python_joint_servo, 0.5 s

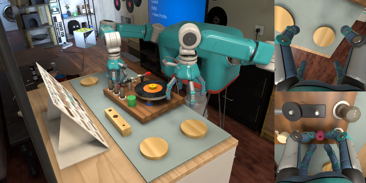R joints 101 49 -74 94 -78 92 -64, 495 -141 79, 1 0 -100, 64 -77 0, 29, tips 0 -21 123, 21 0 123, 0 22 123, -22 0 123. L joints 101 69 -66 94 -73 104 -73, 489 283 168, 1 -1 -100, -54 -84 0, 110, tips 0 62 123, 62 0 123, 0 -62 123, -61 0 123. Torso joints 273. Base. Camera 1059 710 584, -55 -68 -49, -75 65 -6
right.servo_j([1.766, 0.861, -1.298, 1.636, -1.360, 1.604, -1.114])
right.gripper.move(0.029)
right.move_thumb(0.000, -0.021, 0.123)
right.move_index(0.021, 0.000, 0.123)
right.move_middle(0.000, 0.022, 0.123)
right.move_ring(-0.022, 0.000, 0.123)
left.servo_j([1.763, 1.204, -1.146, 1.634, -1.273, 1.819, -1.268])
left.gripper.move(0.110)
left.move_thumb(0.000, 0.062, 0.123)
left.move_index(0.062, 0.000, 0.123)
left.move_middle(0.000, -0.062, 0.123)
left.move_ring(-0.061, 0.000, 0.123)
torso.move(0.273)
base.move(0.000, 0.000, 0.000)

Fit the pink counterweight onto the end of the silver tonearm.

right.servo_j([1.753, 0.858, -1.304, 1.641, -1.372, 1.591, -1.110])
right.move_middle(0.000, 0.021, 0.123)
left.move_index(0.062, 0.000, 0.124)
left.move_ring(-0.062, 0.000, 0.123)
